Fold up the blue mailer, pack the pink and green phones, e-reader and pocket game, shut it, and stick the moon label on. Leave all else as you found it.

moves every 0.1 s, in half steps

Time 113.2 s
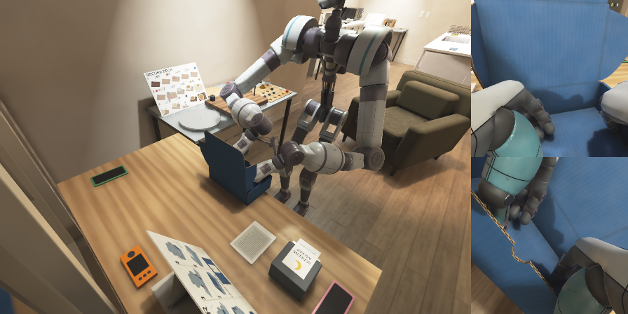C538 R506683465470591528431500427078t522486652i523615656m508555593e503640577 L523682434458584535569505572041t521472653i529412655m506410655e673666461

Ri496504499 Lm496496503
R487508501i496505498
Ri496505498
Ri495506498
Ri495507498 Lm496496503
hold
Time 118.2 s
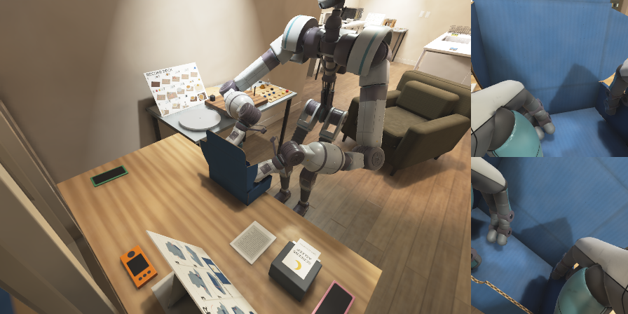C538 R503677463489599507430498428080t522486652i522618655m508554593e502639589 L523682434458584535569505572041t521472653i529412655m506410655e673665461

R512500494
R524476490502498494500
R520440502500484493500i500501500 L506540499
R506412523497468491500i500510498e459452542
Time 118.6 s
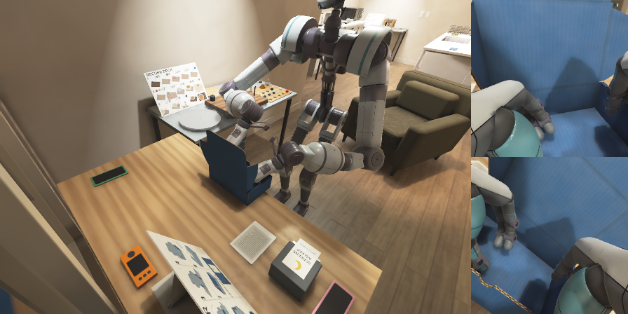C538 R507671462491599507434500425079t522486652i521617656m508554593e501638588 L522682434458584535569505572040t521472653i529412655m506412654e673666461

R489400544495456489500i500512497e446432575 Lm496499503
R480404550494452488500e450428587
R484438533495468489500
R493478510
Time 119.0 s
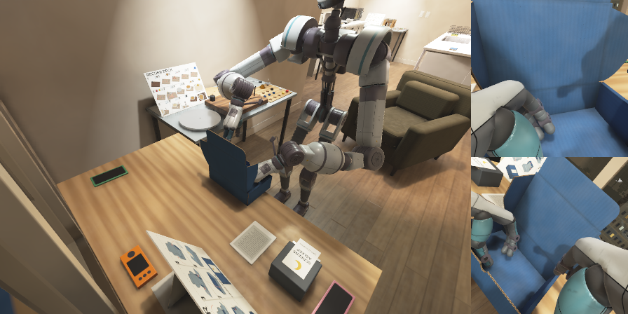C538 R505652471495600501458499409085t522486652i521629653m508554593e492626602 L522682434458584535569505572040t521472653i529412655m505411654e673666461

hold
hold
hold
Ri502501500m500500504
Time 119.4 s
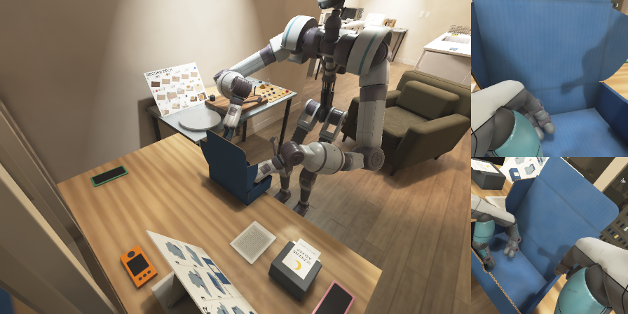C538 R505652471497600501458500409085t522486652i521629653m508554593e491626603 L522682434458584535569505572040t521472653i529412655m506412654e673666461

Ri504501500m499502524
Ri507501500m498527549
Ri506500501m498567553
Rm499563533
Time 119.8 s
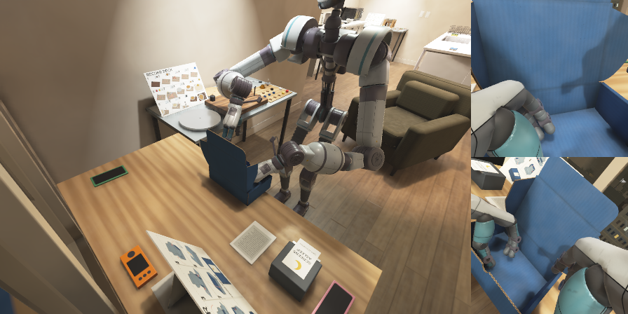C538 R505652471497600501458500409092t522486652i527629653m507568634e491625603 L522682434458584535569505572040t521472653i529412655m506412654e673666461

Ri502500500m500542509 Lm497499503
R498504496i501500500m500520500
hold
hold
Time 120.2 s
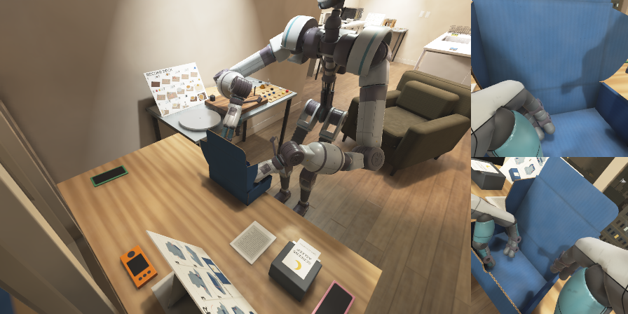C538 R505652471497600501458500409119t522486652i530630653m506629655e491626603 L522682434458584535569505572040t521472653i529412655m506412654e673666461

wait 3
Lm497498503
hold
Lm496498502
hold
hold
R495500497500496500500t500504501i500498501
R487482498501474498500t500508501i500492501m500496500
R474460502502448494500t500511501i500489501m500493500
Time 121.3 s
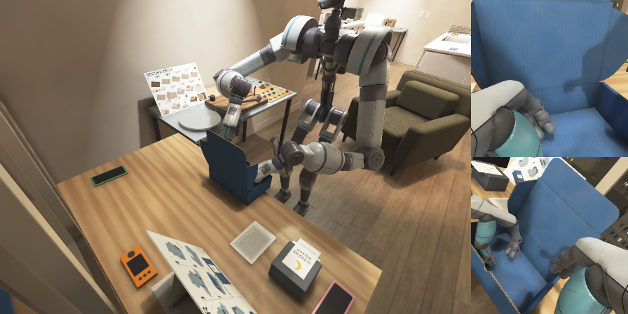C538 R505651471497600501465500406117t522490653i530626654m506629655e490624604 L523682434458584535569505572040t521472653i529412655m506411654e673666461

R469448503501436491500t499511500i500489500m500490500 Lm496499503
R467448502498434492500t499511500i500490500m500490500
R467452494497434493500t500511500i500490500m500489500
R467456487498436496500t500511500i500490500m500489500
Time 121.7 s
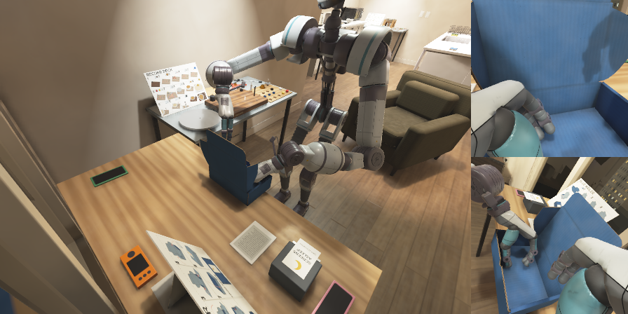C538 R499639473500600500512500401089t521505653i530611655m506616655e485613606 L523682434458584535569505572040t521472653i529412655m506411654e673666461

R470466477497436498500t500511500i500490500m500489500
R470474467493434500500t500511500i500489500m500490500 Lm496499503
R468480458491434503500t500511500i500489500m500490500
R470484452489436505500i500495500m500489500
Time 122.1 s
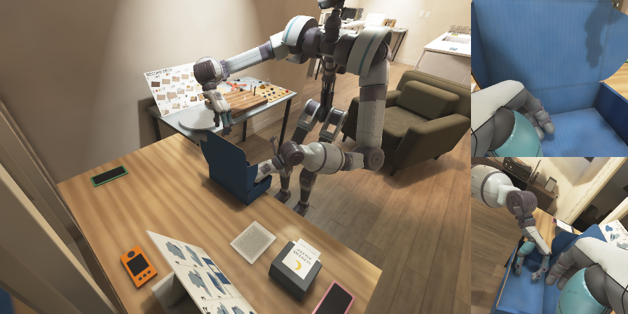C538 R493632467500600494556496417061t521518653i530598655m506603655e483610595 L522682434458584535569505572040t521472653i529412655m506411654e673666461

R471488451489436505500t500502500i500496500m500495500
R471488451488436506500t500501500m500495500
R468488451488438506500i500497500m500499500
R468488451488438506500t501510499i500492499m500496499
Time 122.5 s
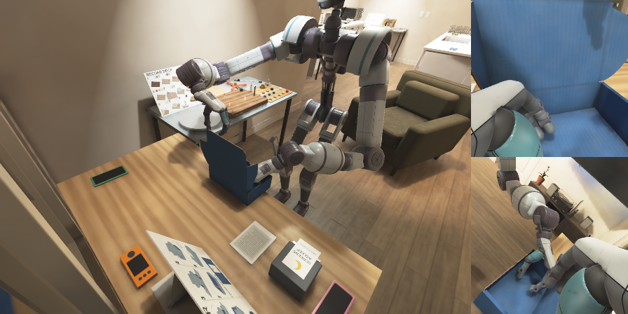C538 R487629457501599484588492452052t521522653i530594655m506595655e483608577 L522682434458584535569505572040t521472653i529412655m506412654e673666461

R468488451490436508500t500501500i500499500m500498500
R466494450490440508500t500505500i500497500m500497500
R466524450493460507500t499496500i500504500m500500501
R469558457497482505500t500497500e515492450
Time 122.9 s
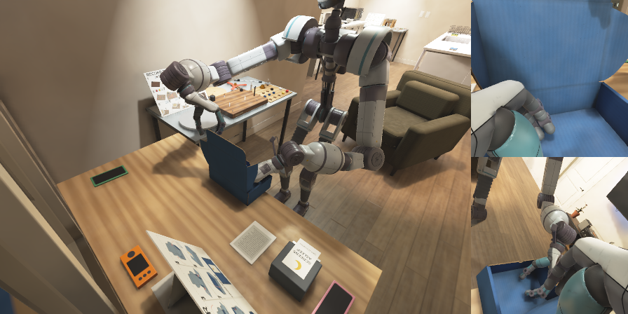C538 R481627449505597477599493489045t522526653i530590655m506593654e486602558 L522682434458584535569505572040t521472653i529412655m506412654e673666461

R481578475499500502500i500503500m500501500e512516486
R493572493498512499500e506532519
R503550502496524495500
R506518502496532492500 Lm496498504
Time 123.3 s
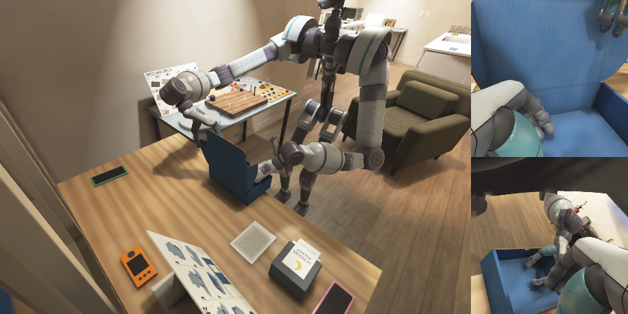C538 R479641445505596474599491485050t521523653i530593654m506594655e488607559 L522682434458584535569505572040t521472653i529412655m506412654e673666461

R504500501494536491500
R504498501494538491500
R504502501495538489500 Lm496498503
R507502500495538487500
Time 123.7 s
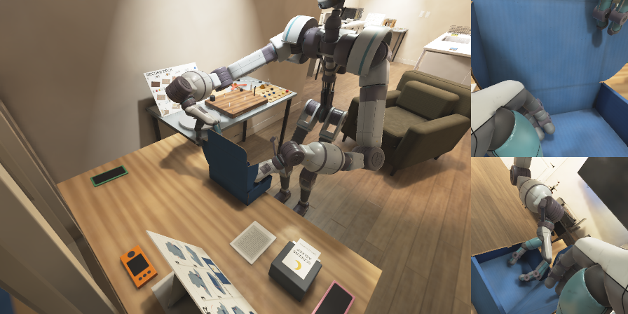C538 R480640446503595470590485460051t521523653i530593654m506594655e487613570 L523682434458584535569505572040t521472653i529412655m506412655e673666461

R509500501495538487500
R510500500496538488500e501520554 Lm496498502
R511500498499538487500
R515498496499538487500m499499499
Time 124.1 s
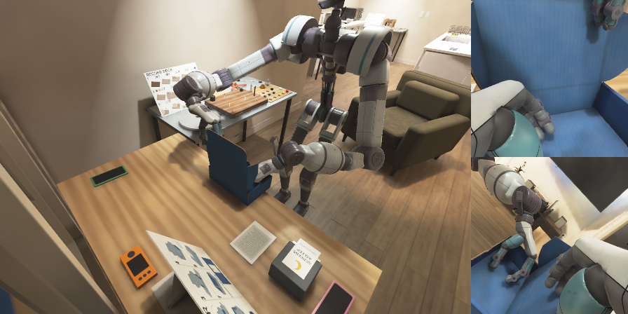C538 R483639446503595468575477438051t519522653i530593654m507594655e488618580 L523682434458584535569505572040t521472653i529412655m506412655e673665461

R516500494499538487500t503502501
R520498492499538487500t504502501m498499500
R522498486498538489500 Lm496497503
R525500478497536493500t505502500m499501501
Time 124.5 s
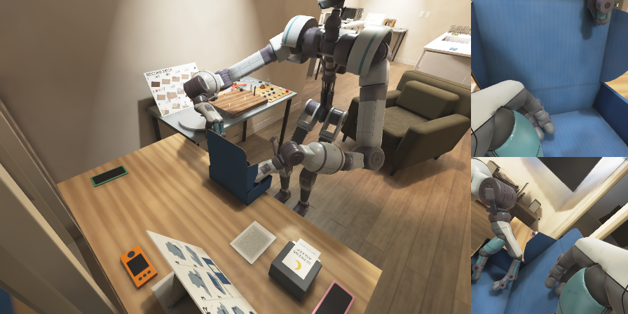C538 R486638446502594467556472422050t519522654i530593654m506591654e489621588 L523682434458584535569505572040t521472653i529412655m506412654e673665461

R529502469499526494500t505503500m499503501
R530504460502512494500t505503500
R526506452507496493500m500503500
R518506449510482492500t504503499m500503500
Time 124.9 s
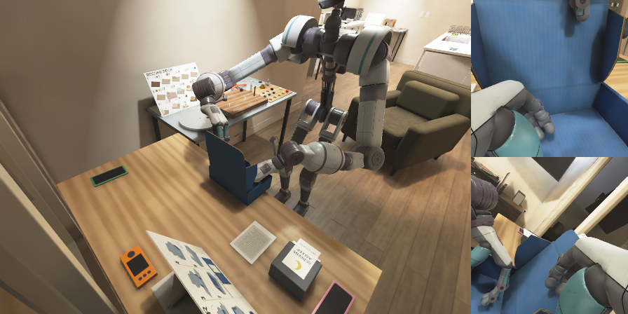C538 R493638439502595468543470415051t522521654i530593654m505593655e490622583 L523682434458584535569505572040t521472653i529412655m506411655e673665461

R506506449513472492500t503504499 Lm496498502
R501508450513468492500
R493510454512466489500t500504499m500501500
R488512458514464487500m501500500
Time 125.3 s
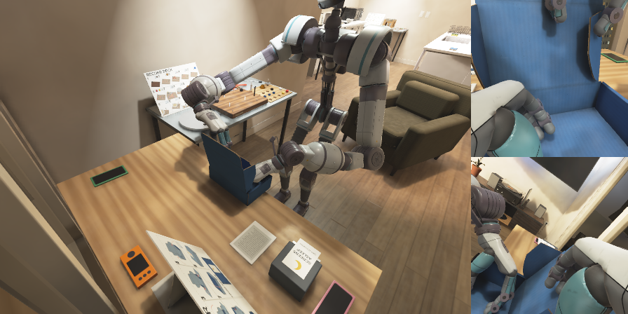C538 R494638430515596478559474424051t525523653i530593654m505594654e491618565 L523682434458584535569505572040t521472653i529412655m506411654e673665461

R484512460515466486500t498503500 Lm496498503
R481512460516468484500t497502500
R479514464517474483500
R478514465517478483500t496502500
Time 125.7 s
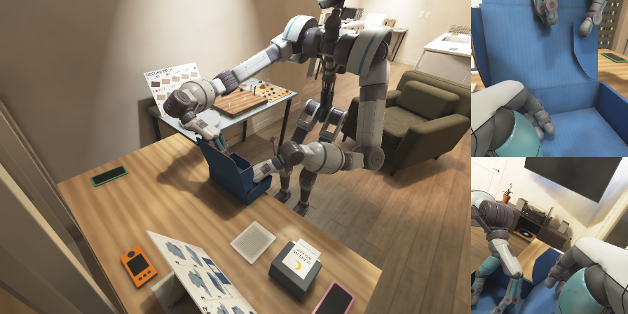C538 R491640424530595492571472436049t524524653i530593654m506594654e496609542 L523682434458584535569505572040t521472653i529412655m506411654e673665461

R482514470515484486500t496501500
Rm500499500 Lm496498504
R497506491503496499500t495501500
R495504497
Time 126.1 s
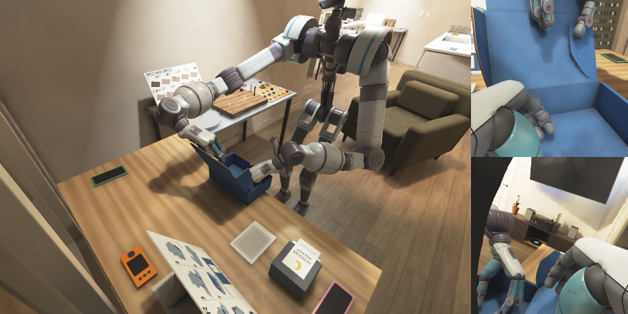C538 R489641421537593500574471439049t523524653i530593654m506594654e500601529 L523682434458584535569505572040t521472653i529412655m506412654e673665461

Rt495500500
hold
R499502497498502503500t496499500 Lm497498503
R506492509494508508500t496498499
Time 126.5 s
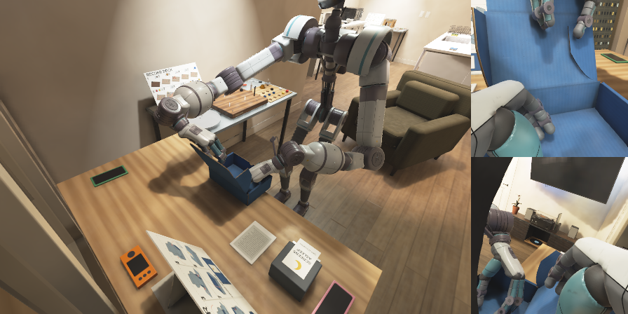C538 R489641422536593500574472438049t522524654i530593654m506593654e500602530 L523682434458584535569505572040t521472653i529412655m506412655e673665461

R514482522489514512500e460544596
R517478529485518514500
R517478529484518513500
R521474529483522515500t498499500 Lm496498503
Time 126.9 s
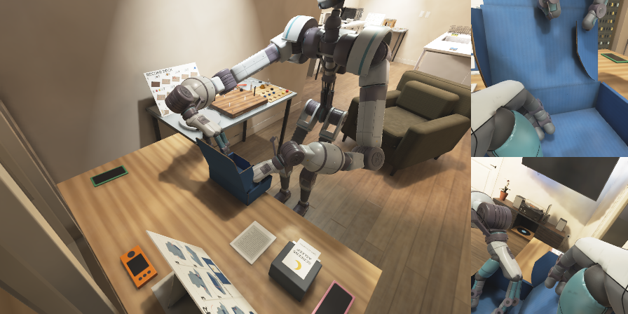C538 R492636427524596488569474432050t519523653i530593654m506593654e492611551 L523682434458584535569505572040t521472653i529412655m506412655e673666461

R525468534480530518500t499500500
R527464538477538518500
R520464531479546512500t501500501
R512468518482556505500t501501501
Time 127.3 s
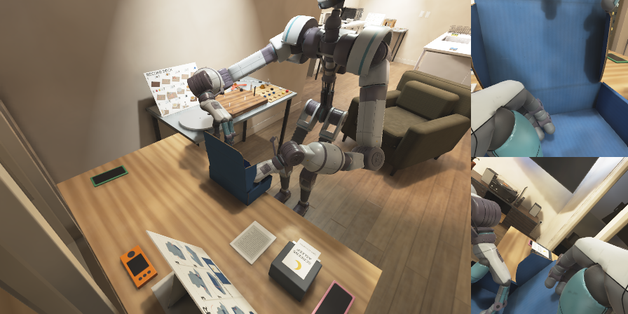C538 R497628434506595470551472419051t519522653i530593654m506593654e488616574 L523682434458584535569505572040t521472653i529412655m506412655e673666461

R505472506482562497500t502501500 Lm496497502
R502474501483562496500
R498474499483562496500
R498472496483564496500
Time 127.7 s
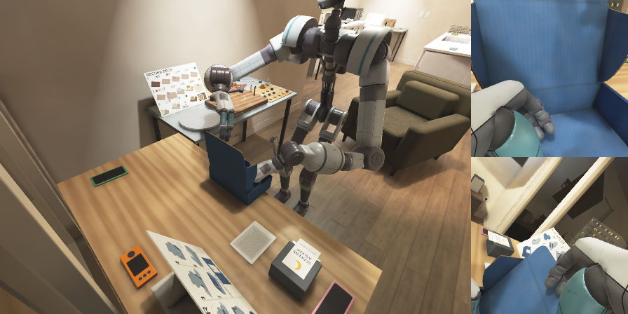C538 R497621435491591460511461408050t521523653i530593654m506593654e489621585 L523682434458584535569505572040t521472653i529412655m506411654e673666461

R498474496483564496500
R496474495485564497500 Lm496498503
R496476495488566496500
R496478492488566496500
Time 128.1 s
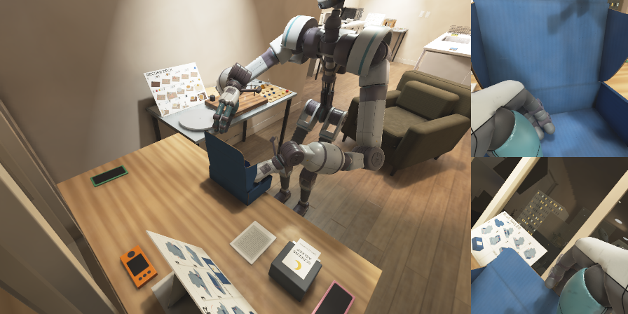C538 R497614436476587458468452418050t521523653i530593654m506593654e498634579 L523682434458584535569505572040t521472653i529412655m506411654e673666461

R490492486488562496500
R482516477492552497500
R473544469498534499500e535522456
R467566463503516499500e518512481 Lm496498504
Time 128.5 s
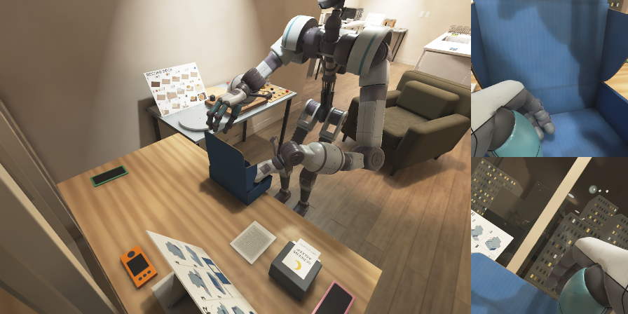C538 R493615432465585462441448438050t521523653i530593654m506593654e508642567 L523682434458584535569505572040t521472653i529412655m506411654e673665461

R465576463506504499500
R467576467
R475560473498500503500
R485546480493500507500
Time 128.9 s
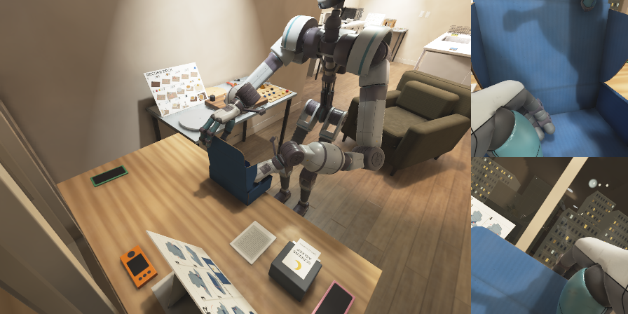C538 R487627427465586464440449438050t521523653i530593654m506593654e511644567 L523682434458584535569505572040t521472653i529412655m506412655e673665461

R489528485485500514500
R489516488480500522500
R487512486475500526500t501500500e523530530
R486516485473500528500e527532528
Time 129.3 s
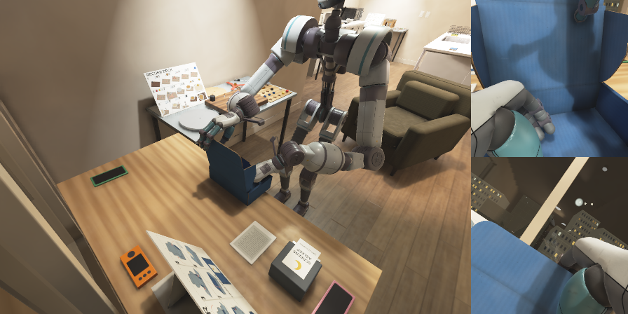C538 R485631424453574452448433447050t521522653i530594654m506593654e515650571 L523682434458584535569505572040t521472653i529412655m506412655e673666461

R484522484472500527500e536536522
R484528481472500527500i500499500e545538516
R482542480476500525500i500499500
R484556481480500522500t500504500i500497500m500499500 Lm496497502
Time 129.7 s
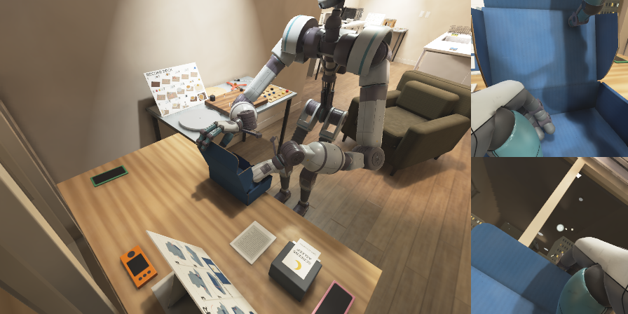C538 R482633421441555440461416461049t521524653i530596655m506593654e522656575 L523682434458584535569505572040t521472653i529412655m506411655e673665461

R489568488482500519500t501505500i500494500m500498500
R496570492485500514500
R503566502498500503500t500499500i500495499 Lm497498503
R509556508510500492500t500497501i500498500e506508516
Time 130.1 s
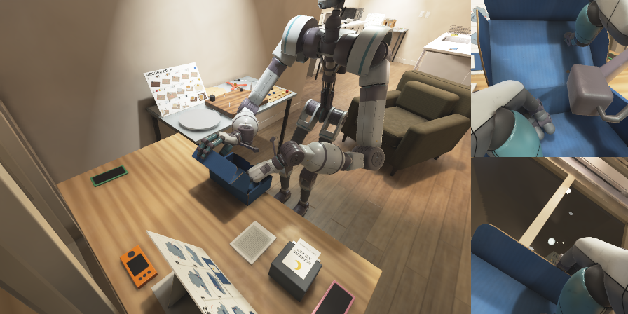C538 R482643421438545436469411468043t522532652i530595655m506595655e531663577 L523682434458584535569505572040t521472653i529412655m506411654e673665461

R509548508520502482500t499493501m500497499e489496512
R504546505526502477500i500496500e479488505
R502542501527500475500t499492501e472482498
R502540501528500473500t500496500e470480494
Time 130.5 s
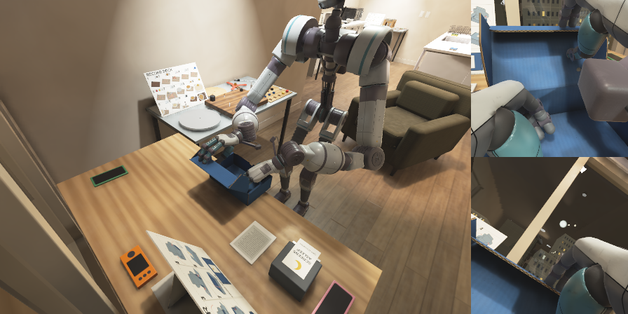C538 R484650423445562444457421456052t521526653i530598655m506599656e527661578 L523682434458584535569505572040t521472653i529412655m506411654e673665461

R501526498521500480500t500502500i500493499m500492499e478484492 Lm496498503
R499514497e489492495 L504540501
Rt500497501i500498500m500496500e496498499
Rm500496499
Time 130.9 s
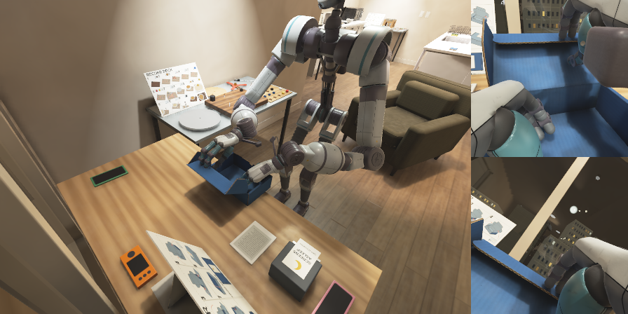C538 R484653424450570449451429450048t521526653i530593655m506596655e524659577 L523682434458584535569505572040t521472653i529412655m506412654e673666461

hold
Rt500499500m500495499
R498506496m500495499
R515476510512502486500
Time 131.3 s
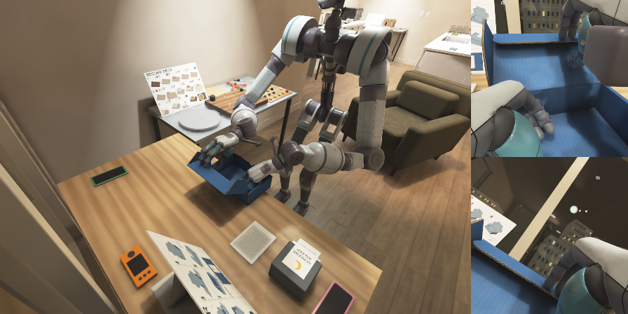C538 R485653424450570449451429450051t521523654i530593655m506595655e524659577 L523682434458584535569505572040t521472653i529412655m506412654e673666461

R536440529525502474500m500495499e461466485 L504538501
R546434556528500473500m500495499e456464501 L508524503
R546456578524498480500m500496499e467480526 L508506506
R540474593520500482500m500497499e478492543 L508504503
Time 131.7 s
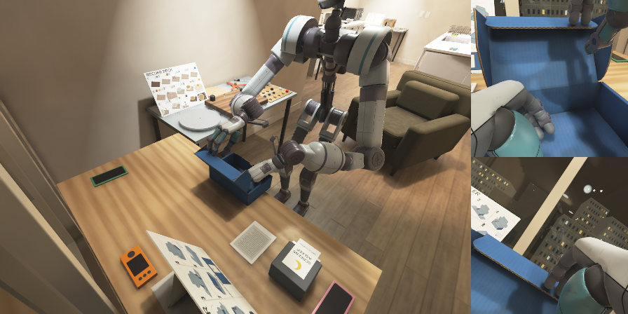C538 R494642436462584461441446440049t521523653i530593655m506591654e517654579 L523681434459584536569503572041t521472653i529412655m504409656e673665460

R533472596519500484500e479488544 L503506502
R512478598520500482500m500501501e475480551 L492508504488496489500
R487490603521500480500m500503501e468474560 L480508511465494481500m499502500
R459500601521500480500m500503501e465470568 L471508517451494476500m499501499
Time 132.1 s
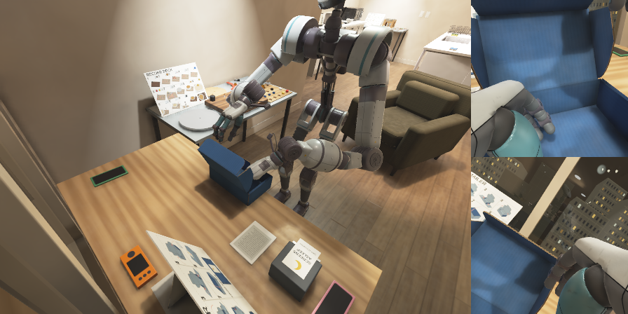C538 R498637454471591470436459435048t521523653i530593655m506591654e512650591 L523681435462588529568505573041t521472653i529412655m503411657e670666461

R442508598521502480500e465466571 L467504519448494476500m500500499
R435510594521502480500e466460574 L467502516447494478500m503501498
R437510590521500480500 L470502516447494478500
R457508562515500486500 L473504503463496484500m503500499
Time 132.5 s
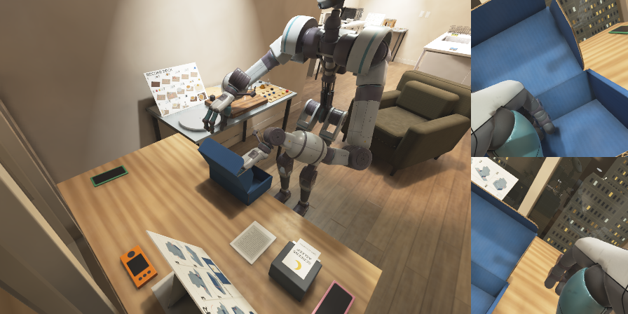C538 R486638477485598485432479430049t521523653i530593655m506593655e505643606 L516682436478597488567523571040t521472653i529412655m505412655e658667464

L475508487
L473510472
R501504496 L470512462
L464512458
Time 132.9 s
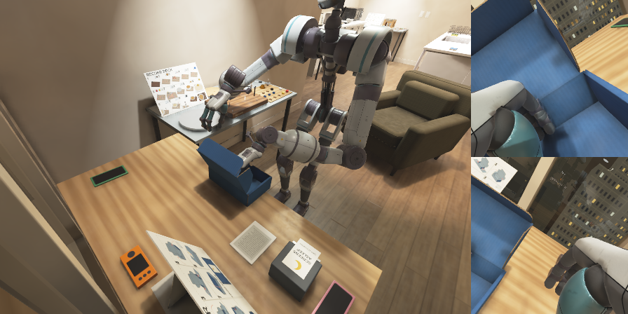C538 R484639480488599488431483430049t521523653i530593655m506593655e504641609 L511681432482597482567526569040t521472653i529412655m506412654e651665463

L457514456e465484483
L456514455e464482482
L457514453t501501501e463484484
L458516452t501502501e462484488
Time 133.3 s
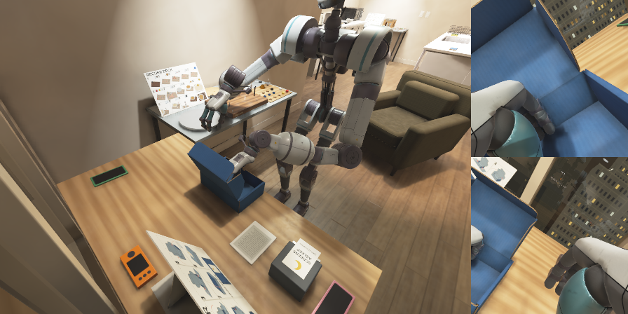C538 R484639481488599488431483430049t521523653i530593655m506593655e504641609 L502682423482597482567525569038t521471653i529412655m506412654e643661459

L456516450e462484488
L455518452e461482490
L455520452t500503500e462482491
L456522450e461480493
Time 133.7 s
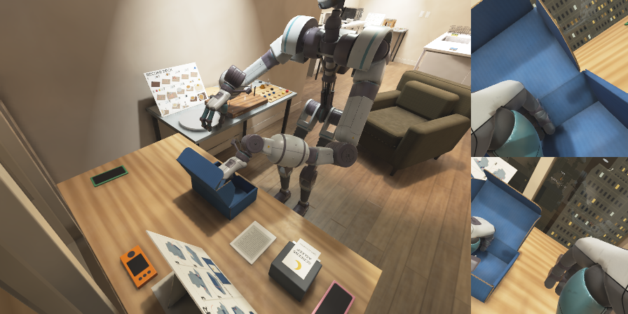C538 R484639481488598488431483430049t521523653i530593655m506593655e504641609 L494682415482597482567525569038t522471653i529412655m506412654e634657456

L456522450t500503501e460480492
L456524450m499500500e459478493
L458524452e460478494
L478520472e481490499
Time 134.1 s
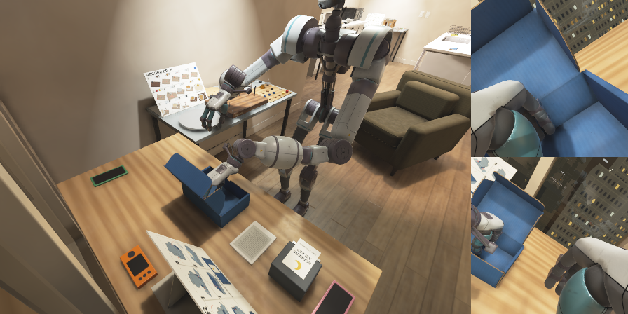C538 R484639481487598488431483430049t521523653i530593655m506593655e504641609 L484681405482597482568525569039t521472653i529412655m505413654e625651453

L504512501m500499501e509508504
L522504518m500498501e525518505
L526494523t500506501m500499500
L516492519t500507501
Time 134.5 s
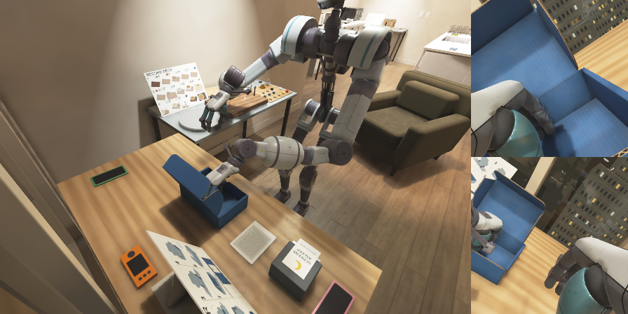C538 R484639480488599488431483430049t521523653i530593655m506593655e504642609 L487681407482597482567526569040t522472654i529412655m505411655e628653454

Lt500503500
L502502501t500499500
Lt500498499
Lt500498499
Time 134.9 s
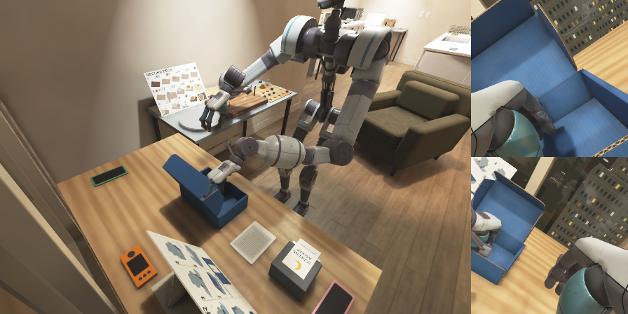C538 R484639481488599488431483430049t521523653i530593655m506593655e504641609 L487681408482597481567526569042t522474654i529412655m505411655e629653454

hold
R502500501 L502500501
R502500504 L503500502
R502500504 L503500502
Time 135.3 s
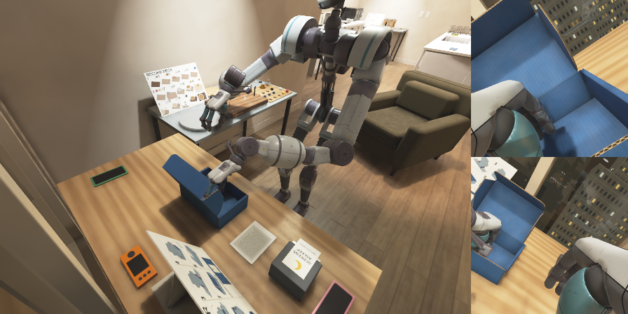C538 R484639481488599488431483430049t521523653i530593655m506593655e504641609 L488680408482597481567526569040t522473653i529412655m505411655e629654454

hold
R500500500
hold
L500500500
L500468500
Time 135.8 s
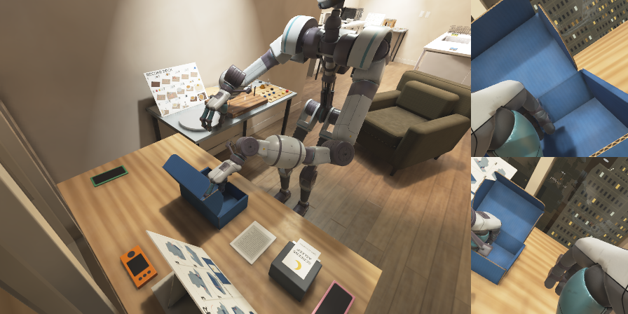C538 R484639481488599488431483430049t521523653i530593655m506593655e504641609 L488680408482597481567526569040t522473653i529412655m505411655e629654454

L502422501
L510394510e494480477
L526400523e503484478
L554422518503500495500m501501500e523492477
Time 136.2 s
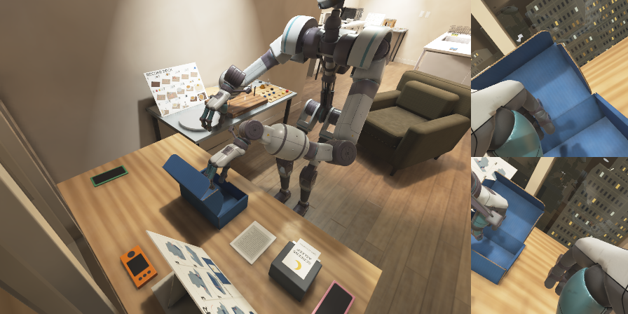C538 R484639481488599488431483430049t521523653i530593655m506593655e504641609 L492659411481596481567526569041t522473653i529412655m505411655e629651450

L579448501508500491500e544496472
L600474482514500487500e559498468
L607484472515498486500e564496467
L608488470515500486500e566492468
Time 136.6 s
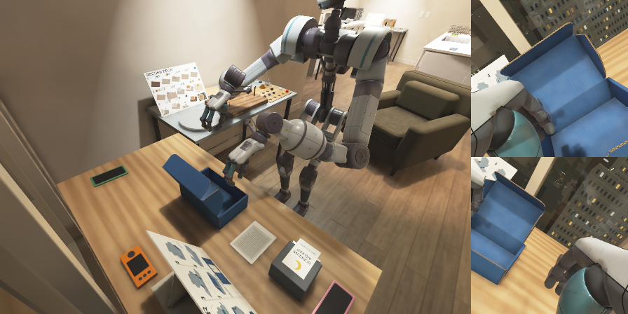C538 R484639481488599488431483430049t521523653i530593655m506593655e504642609 L513653407489599489568516571040t522473653i529412655m506412655e641650444

L606488469516500484500e567488471
L608488467516500484500e565486472
L606488469515500486500e565486472
L578494479511500488500
